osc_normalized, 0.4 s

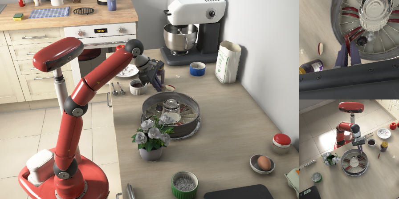R 372 358 1022, 34 32 -89, 29 -93 -22, 8. Camera 952 -533 1706, -47 67 -58, 82 57 -1

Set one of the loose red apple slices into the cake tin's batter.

[0.083, -0.432, -0.017, -0.266, 0.008, 0.485, 0.88]
